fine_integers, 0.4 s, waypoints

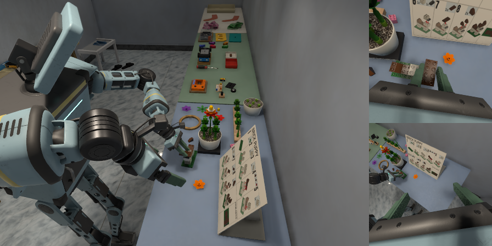R 529 -245 1318, 40 41 -82, 71 -70 0, 110. L 502 195 910, 61 -7 -79, -12 -99 -1, 31. Base. Camera 645 -604 1753, -14 76 -63, 99 15 -3
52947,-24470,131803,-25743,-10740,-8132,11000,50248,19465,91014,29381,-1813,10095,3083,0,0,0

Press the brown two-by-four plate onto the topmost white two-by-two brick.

52946,-24459,131787,-25747,-10744,-8137,11000,49840,20311,90260,29378,-1828,10069,21,13,19,-2
